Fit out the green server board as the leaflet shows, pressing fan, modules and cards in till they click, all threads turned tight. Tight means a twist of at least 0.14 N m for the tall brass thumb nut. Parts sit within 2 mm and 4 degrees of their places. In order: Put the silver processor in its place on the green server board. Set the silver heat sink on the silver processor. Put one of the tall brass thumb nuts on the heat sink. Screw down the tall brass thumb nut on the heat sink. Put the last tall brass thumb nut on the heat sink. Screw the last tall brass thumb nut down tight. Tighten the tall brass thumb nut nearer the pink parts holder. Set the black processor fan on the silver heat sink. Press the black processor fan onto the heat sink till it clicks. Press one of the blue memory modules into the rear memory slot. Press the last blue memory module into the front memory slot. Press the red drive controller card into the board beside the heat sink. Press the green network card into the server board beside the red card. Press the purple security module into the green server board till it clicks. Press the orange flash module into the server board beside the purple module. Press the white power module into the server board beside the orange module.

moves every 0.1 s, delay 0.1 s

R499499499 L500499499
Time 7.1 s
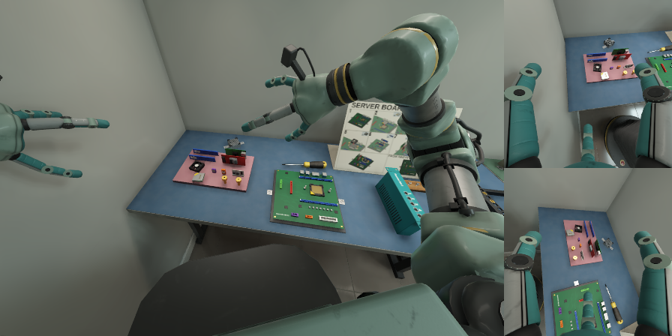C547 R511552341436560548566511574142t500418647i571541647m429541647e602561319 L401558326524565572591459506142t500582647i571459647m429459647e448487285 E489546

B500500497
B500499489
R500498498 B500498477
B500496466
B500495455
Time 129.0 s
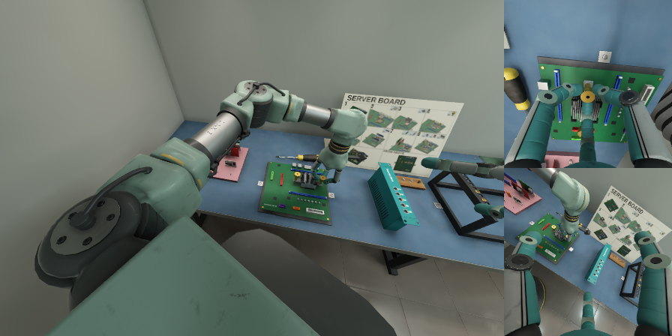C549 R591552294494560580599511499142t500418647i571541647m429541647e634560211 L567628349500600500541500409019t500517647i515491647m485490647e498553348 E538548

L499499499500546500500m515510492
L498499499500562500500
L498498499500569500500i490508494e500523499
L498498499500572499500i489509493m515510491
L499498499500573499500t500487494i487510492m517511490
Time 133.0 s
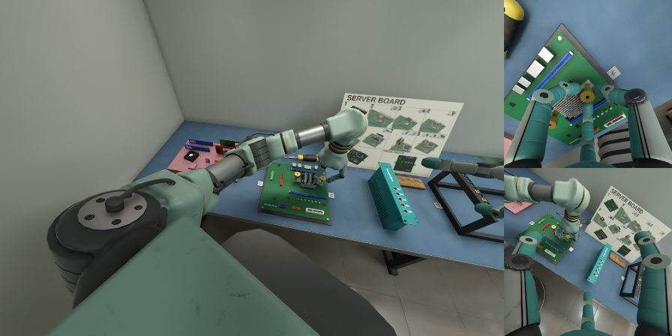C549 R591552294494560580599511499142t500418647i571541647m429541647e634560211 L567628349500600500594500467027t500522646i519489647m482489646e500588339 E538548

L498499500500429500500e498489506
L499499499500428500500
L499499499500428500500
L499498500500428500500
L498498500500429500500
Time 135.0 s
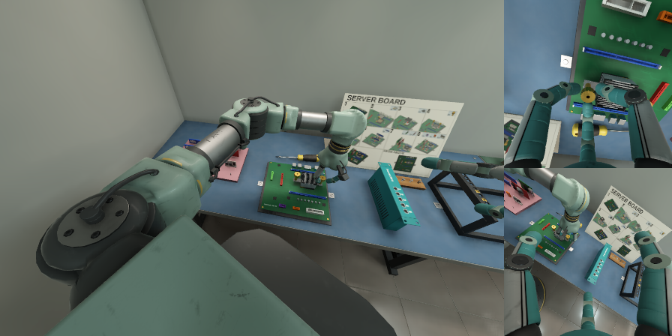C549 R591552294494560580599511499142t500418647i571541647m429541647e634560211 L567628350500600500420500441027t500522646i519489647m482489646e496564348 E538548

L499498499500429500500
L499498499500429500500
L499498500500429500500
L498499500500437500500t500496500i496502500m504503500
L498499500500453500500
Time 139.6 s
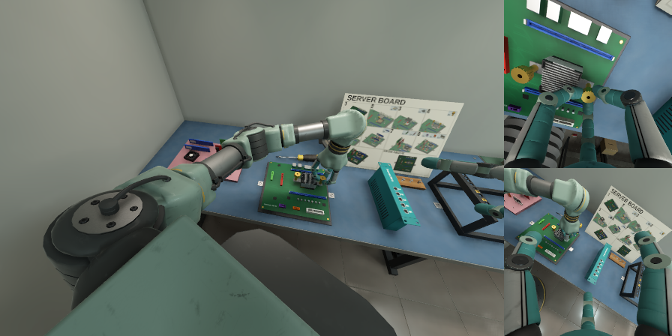C549 R591552294494560580599511499142t500418647i571541647m429541647e634560211 L567628349500600500577500563014t500516646i511490646m487493645e498582343 E538548

L499498500500512500500
L499498500500516500500
L499498500500513500500
Lt499482490i485525483
hold
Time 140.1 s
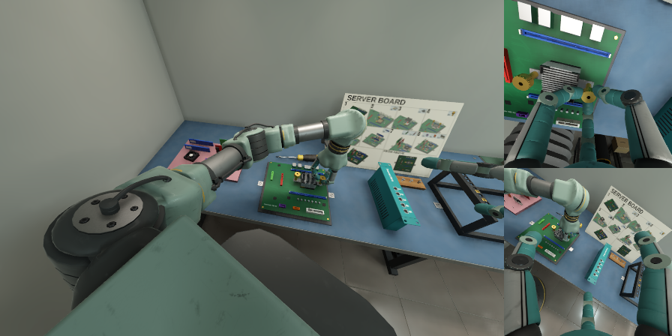C549 R591552294494560580599511499142t500418647i571541647m429541647e634560211 L567628350500600500585500553014t500516646i511490646m487492645e498582343 E538548

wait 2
Lt499489495i488512492m514505493
Lt500499500i499502500m502500500
Lt500501500i501500500m499499500
L499499499t500503500i503500500m498499500
Lt500503499i503500499m498499499
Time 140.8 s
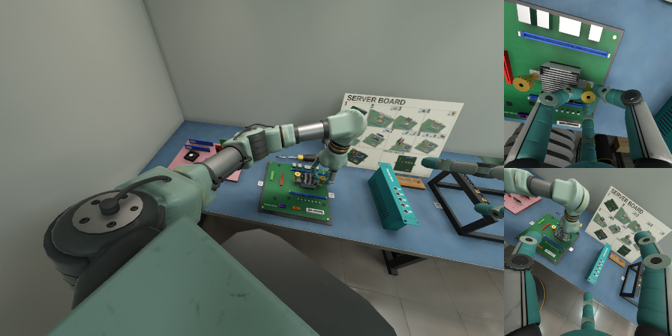C549 R591552294494560580599511499142t500418647i571541647m429541647e634560211 L567628350500600500586500551018t500517646i511488646m485492646e498582343 E538548

hold
Lt500501500m499499500
Li501501500
hold
Lt500499500
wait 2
L498491500
L497483500500498500500t500503500i503498500m498499500
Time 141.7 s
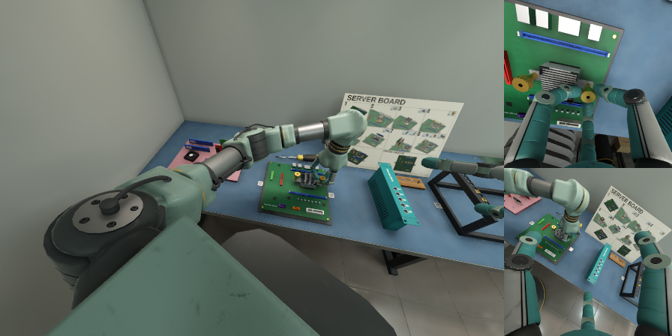C549 R591552294494560580599511499142t500418647i571541647m429541647e634560211 L567628349500600500586500551022t500519646i514488646m484491646e498582343 E538548

L493478501500490500500i505499500m497498500
L487478502500480500500t500504501i505499501m497498501
L480484503500467500500i504500501m497498501
L475488505500458500500
L473493505500452500500e475488513
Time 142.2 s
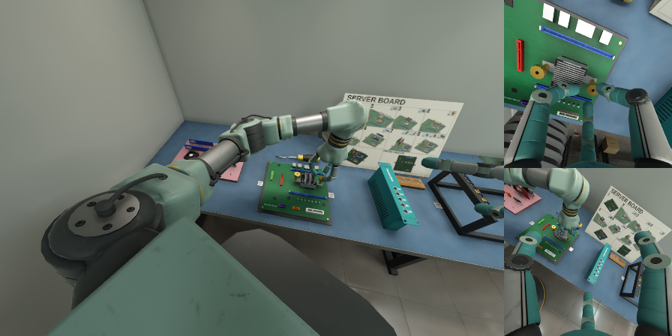C549 R591552294494560580599511499142t500418647i571541647m429541647e634560211 L564622350500600500575500566030t500523646i519487646m481489646e494576347 E538548

L474496505500450500500e476490511
L475498504500449500500
L476499505500449500500
L476500504500451500500
L477501504500455500500
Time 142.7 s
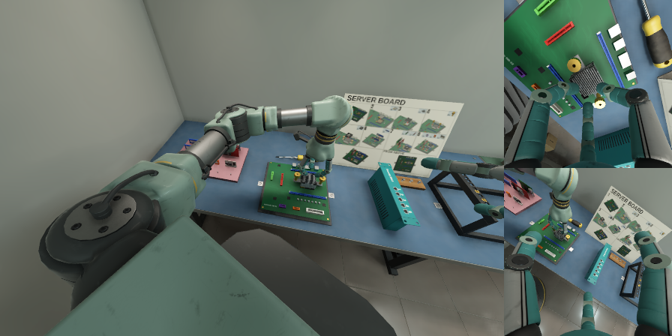C549 R591552294494560580599511499142t500418647i571541647m429541647e634561211 L554621352500600500514500599031t500523647i520488647m480488647e483571352 E538548

L478502504500461500500
L480505504500467500500
L484507503500474500500
L488509502500481500500
L492510500499489500500
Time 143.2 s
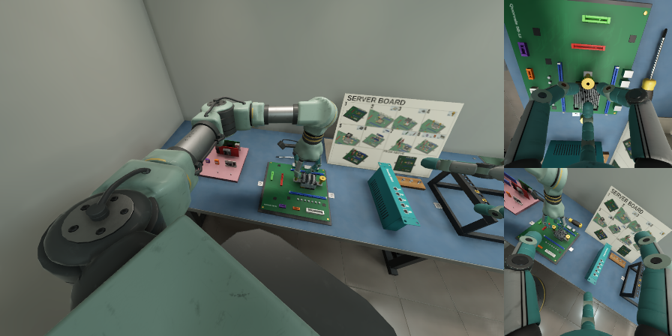C549 R591552294494560580599511499142t500418647i571541647m429541647e634561211 L545622354500600501459500591031t500523647i520488647m480488647e475568354 E538548

L496511499
L498511499
L499510500
L499507499
hold
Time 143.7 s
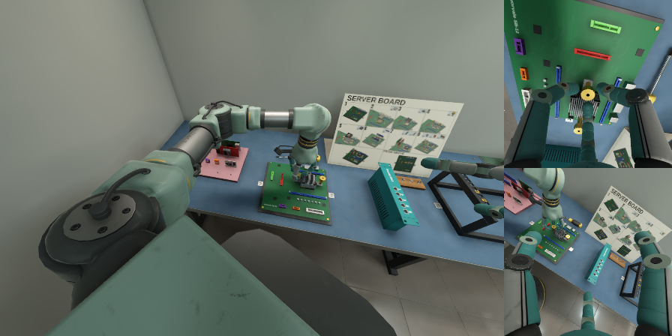C549 R591552294494560580599511499142t500418647i571541647m429541647e634561211 L543627354500600500451500587031t500523647i520488647m480488647e473570354 E538548

hold
hold
Lt500496500i497503500m504502500
Lt500495500i496503500
Lt500495500i496503500m504503500
Lt500495500i496503500m504503500
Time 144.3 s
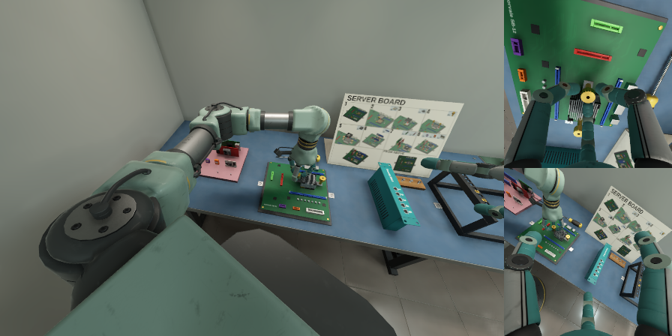C549 R591552294494560580599511499142t500418647i571541647m429541647e634561211 L543628354500600500451500587028t500522647i519489647m481489647e473571354 E538548

Lt500495500i496503500m504503500
Lt500499500i496503500m505503500
Lt500499499i499500499m501501499
Lt500491496i490505494m510506494
Lt500483492i481510488m519511488
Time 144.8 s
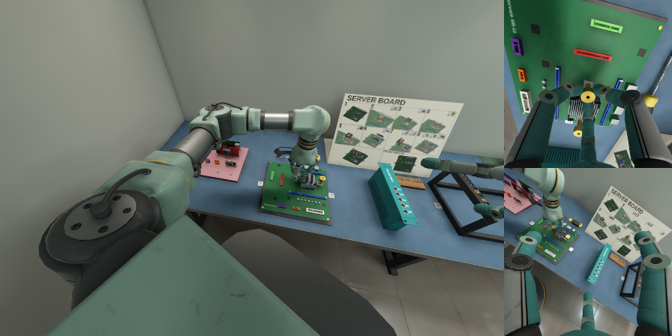C549 R591552294494560580599511499142t500418647i571541647m429541647e634561211 L543628354500600500451500587019t500518647i515492647m485492647e473571354 E538548

Lt500478488i475514483m525514482
L499498499500504500500t500480489i476514484m525514483
L499498499500511500500
L499497499500518500500m524513484
L499497499501522500500e504508498
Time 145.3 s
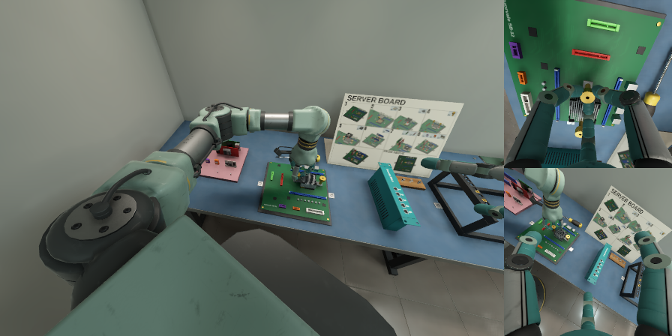C549 R591552294494560580599511499142t500418647i571541647m429541647e634561211 L543629354500600500457500590015t500515646i513492646m486493646e473571354 E538548

L499498499501526500500
L500498499500529500500i478516484m526510484
L500497499500532500500
L500497499500534500500i480519485m528507484
L499497499500534500500
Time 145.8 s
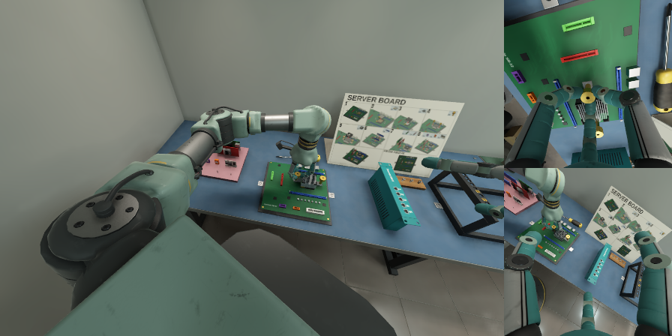C549 R591552294494560580599511499142t500418647i571541647m429541647e634560211 L543628354500600500495500600015t500515646i511490646m485496646e473574353 E538548

L499498499500535499500
L499498499500535499500i480520484m528506484
L499498499500535499500
L499498499500534500500
L499498499500534500500i480520483m528505483e505511496
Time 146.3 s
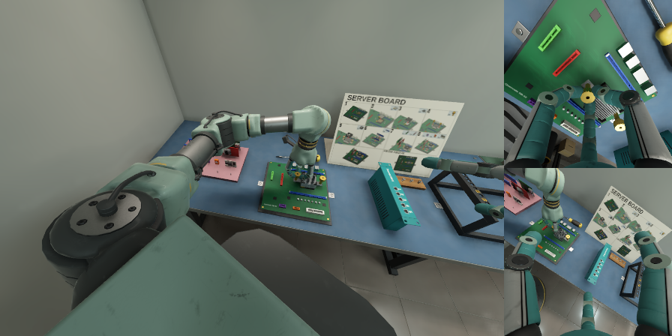C549 R591552294494560580599511499142t500418647i571541647m429541647e634560211 L543628354500600500544500590014t500515646i512490646m485495646e473577353 E538548

L499498499500534500500
L499498499500535500500i481521483
L499497499500535500500m529504483
L499497499500535500500
L499498499500531499500
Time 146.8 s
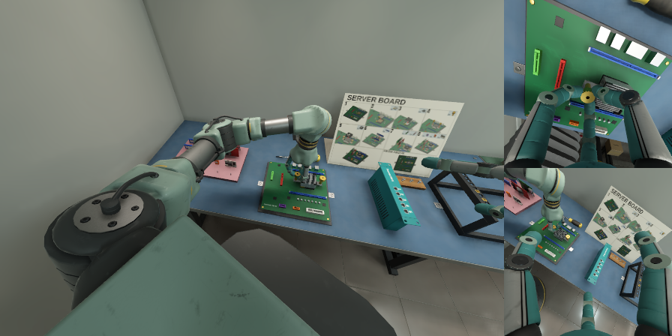C549 R591552294494560580599511499142t500418647i571541647m429541647e634560211 L543628354500600500578500563014t500515646i512491646m485495646e474581351 E538548

L499498500500524499500
L498498500500517499500
L498498500501513500500
L499498500501512500500i480522483m528504484
L499497500500512500500
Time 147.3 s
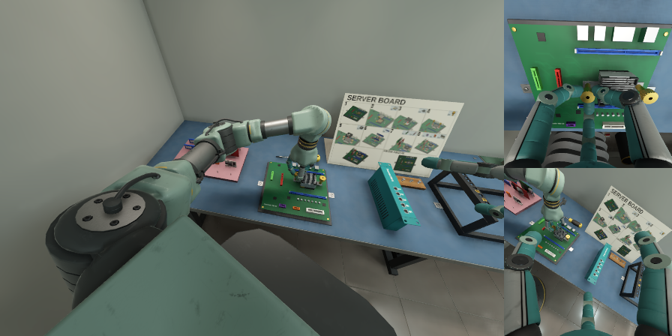C549 R591552294494560580599511499142t500418647i571541647m429541647e634560211 L544628354500600500595500532015t500515646i513491646m486494646e474583351 E538548

L499497500500512500500
L499498500500512500500
L499498500500512500500
L499498500500512500500m529503484
L499498500500512500500
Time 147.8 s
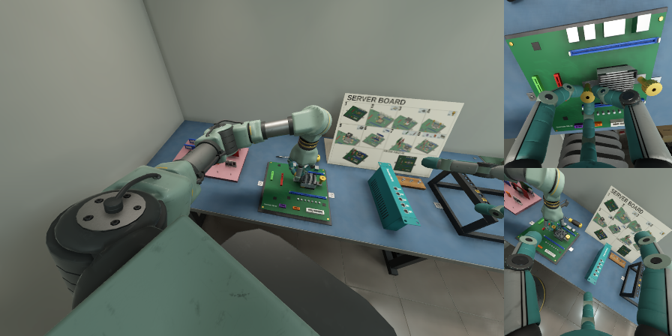C549 R591552294494560580599511499142t500418647i571541647m429541647e634560211 L544628354500600500599500517015t500515646i513492646m486494646e475584350 E538548

L499497500500512500500
L499497500500516499500e503506497
L499498500500523499500
L499498500500523499500
L499498500500517500500i481523482
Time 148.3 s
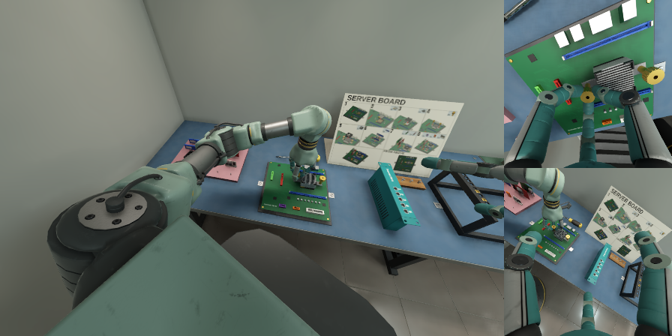C549 R591552294494560580599511499142t500418647i571541647m429541647e634560211 L544628354500600500600500493015t500515646i513492646m486493646e475586350 E538548

hold
hold
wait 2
Lt500490495i488510492m514505493
Lt500499500i499500500m501500500
Lt500502500i501500500m499499500
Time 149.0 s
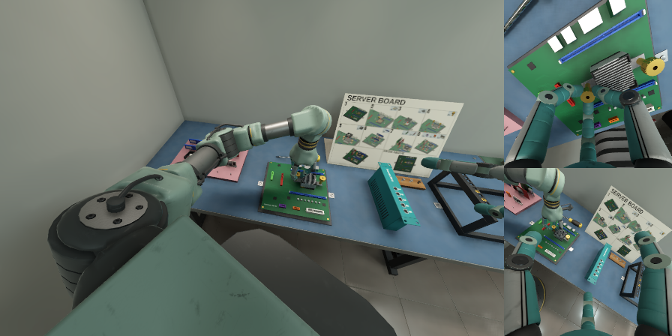C549 R591552294494560580599511499142t500418647i571541647m429541647e634561211 L544628354500600500598500482015t500515646i513492646m486493646e476587349 E538548

Lt500503500i503500500m499497500
Lt500504499i504500499m498497499
Li503499500
L499498499500499500500t500502500m498498499
Li502499500m499499500
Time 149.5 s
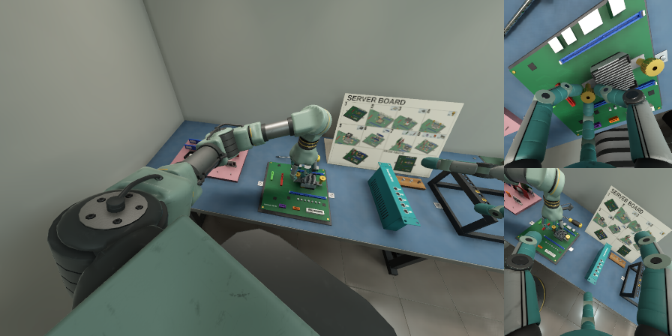C549 R591552294494560580599511499142t500418647i571541647m429541647e634560211 L544628355500600500598500482023t500520646i517490646m483491646e476586349 E538548

Lt500501500
Lt500501500
Lm500499501
Lt500501501i501500501
L498495499501500499500
L497487500501499499500
L488481503503493497500t500509500i507496500m492496500
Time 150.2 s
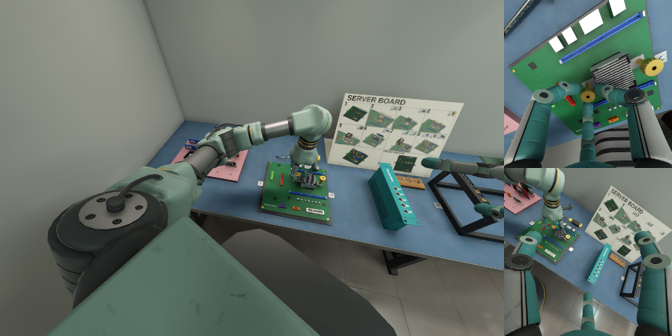C549 R591552294494560580599511499142t500418647i571541647m429541647e634560211 L544628354500600500598500483028t500522647i519489647m481489647e475586349 E538548

L472479507506484494500t500517500i514492500m485492500
L456483511509473490500t500520500i517490500m483490500e446499506
L446488514512464486500
L444493514513458484500
L447495514513455482500
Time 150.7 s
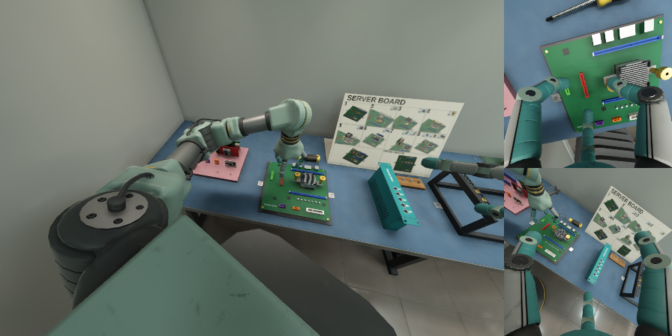C549 R591552294494560580599511499142t500418647i571541647m429541647e634560211 L530621359510599513598488514067t500542647i536480647m465479647e460584352 E538548

L452497513511454481500
L455498512509454480500
L457499511507454480500e449503485
L458499511505453479500e454502484
L459499510503453479500
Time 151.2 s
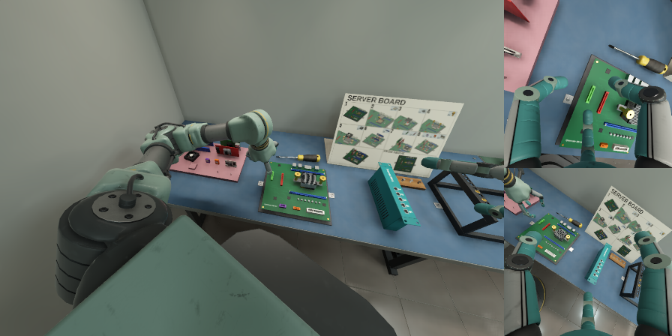C549 R591552294494560580599511499142t500418647i571541647m429541647e635561211 L511620365520590538563458566070t500543647i537479647m463478647e433584348 E538548

L460499511501453478500
L461499510499454478500
L461499511497454478500
L462499511496454478500
L462499511496454478500
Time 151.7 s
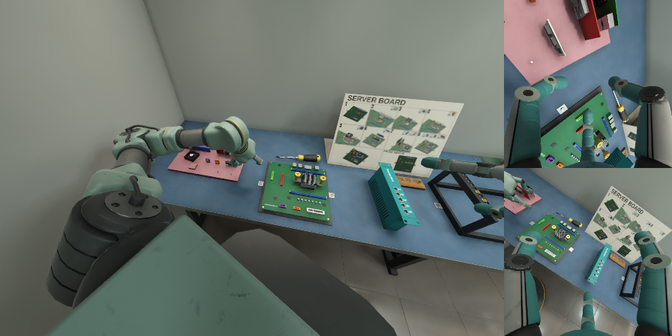C549 R591552294494560580599511499142t500418647i571541647m429541647e635561211 L496620370518585550501449586070t500543647i537479647m463478647e416582341 E538548

L463499510496454478500
L463498510495454477500
L463498511495454477500
L462498512494453477500
L462499511493453478500
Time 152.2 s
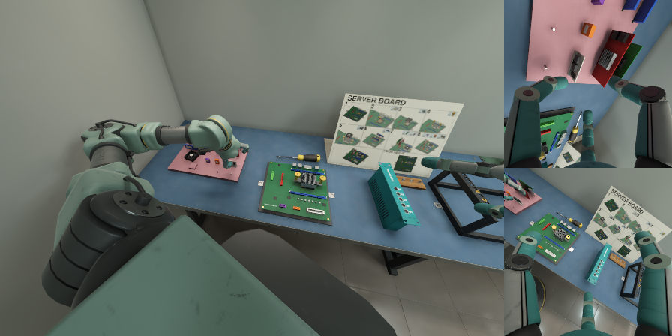C549 R591552294494560580599511499142t500418647i571541647m429541647e635561211 L479620376510583554428469562070t500543647i537479647m463478647e404574336 E538548

L462498511492453479500
L462498511491454480500
L461498513489454481500
L460498513487454482500
L459498514486454483500
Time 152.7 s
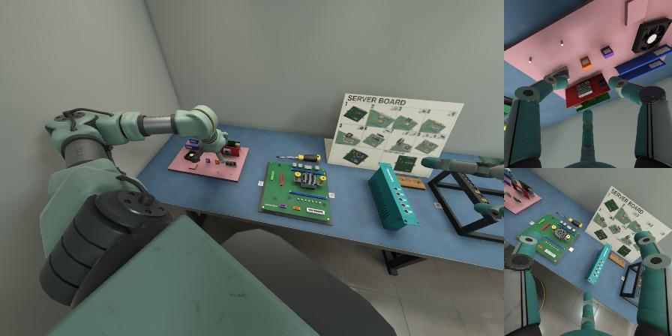C549 R591552294494560580599511499142t500418647i571541647m429541647e635561211 L462620381501589546400500503070t500543647i537479647m463478647e396563331 E538548

L458499514484454485500
L456500515483454486500
L454501515482455488500
L453503516481457490500
L454507515482461492500
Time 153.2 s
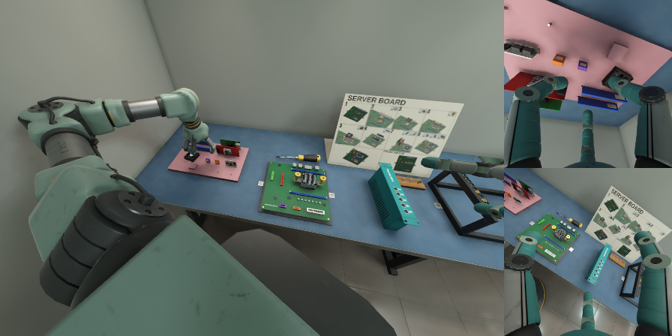C549 R591552294494560580599511499142t500418647i571541647m429541647e635561211 L444621387497597523422512439070t500543647i537479647m463478647e392556328 E538548

L458512513484467494500
L466516510488474496500
L476519506491482498500
L486516503494488499500
hold
